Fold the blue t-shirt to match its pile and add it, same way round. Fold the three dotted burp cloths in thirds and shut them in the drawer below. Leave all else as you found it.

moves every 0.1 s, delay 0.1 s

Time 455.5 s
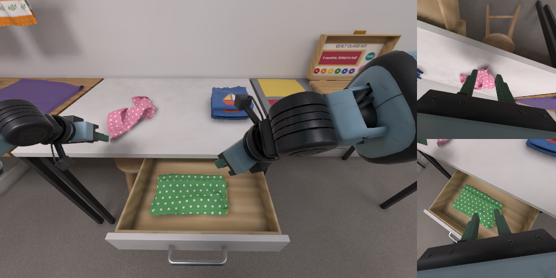C542 R508578316463581545573495568033e602512277 L408590351502576564400505498040e362553253 E500542

R499500501505494497500 L496504506502503504500
R499500500503497498500 L498503504501502502500
R500500500501499499500
hold
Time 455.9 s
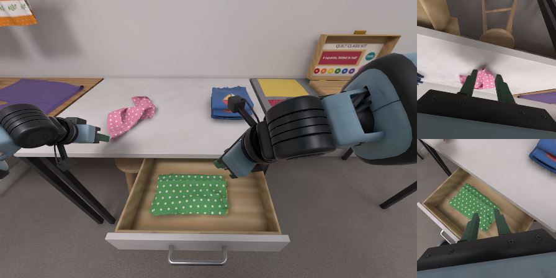C542 R507578316463580547567487573033e601511277 L407591354501575566400500502040e363554253 E500542

hold
L500500499502500500491
L500502499504500500500
L500504499508500500500
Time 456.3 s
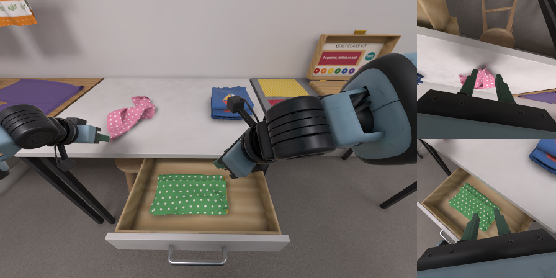C542 R508578316463580547567488573033e601511277 L407591354501573568400500502032e362554252 E500542

L500506498511500500491e495501489
L500507499514500500500
L500507500516500500496
L500508501517500499500
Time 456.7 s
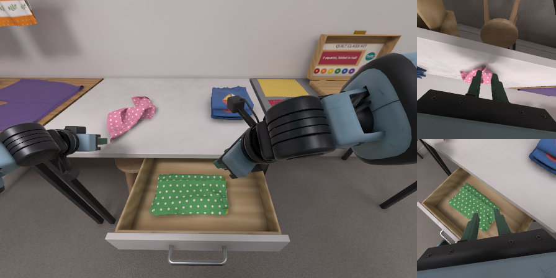C542 R508578316463580547567488573033e601511277 L407594353501560580400499502018e360557247 E500542

L500508502517500499500
L501509505517500500500
L501508508517501500500
L501507510515501500500
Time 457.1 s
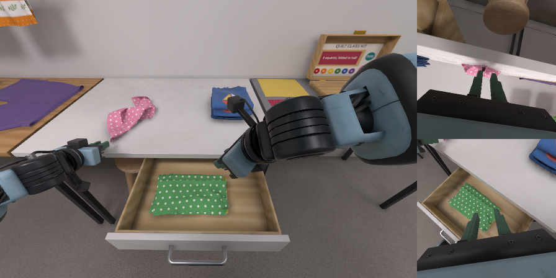C542 R508578316463580547567488573033e601511277 L407598355502538593400500502018e360563244 E500542

L500506511513500500500
L500504509509500500500
L500503505505500500500
hold
